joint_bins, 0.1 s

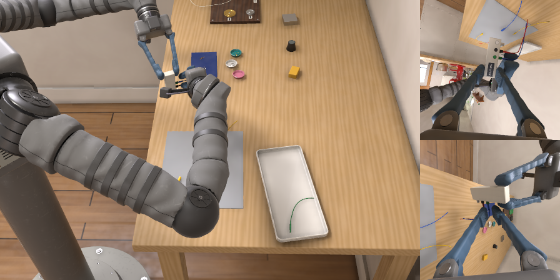R joints 49 62 -60 116 -89 43 -138, 511 -114 970, 29 82 -49, 17 46 87, 10. L joints 59 24 -59 93 -93 82 101, 471 -88 1008, -30 -82 -49, 94 -34 0, 26. Camera -94 -1005 1872, 41 54 -73, 76 -64 -5

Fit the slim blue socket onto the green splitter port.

127 132 130 129 132 129 126 21 128 128 128 128 128 128 128 1
